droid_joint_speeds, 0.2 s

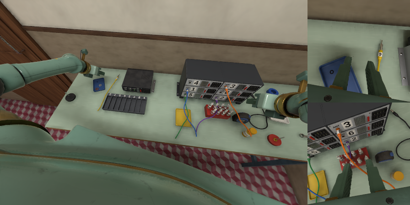R joints 58 68 -66 129 69 -83 81, 462 -274 1043, 57 7 -82, 12 -99 0, 27. L joints 40 70 -62 78 80 -34 21, 510 531 892, 57 0 -82, 2 -100 1, 27. Torso joints 411. Base. Camera 107 23 1432, 49 17 -86, 33 -94 0

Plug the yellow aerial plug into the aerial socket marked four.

[0.00, 0.02, 0.00, 0.02, 0.00, 0.01, -0.01, 0.76, -0.05, -0.05, 0.00, -0.05, -0.17, 0.08, 0.13, 0.75, 0.000, 0.000, 0.000, 0.00]
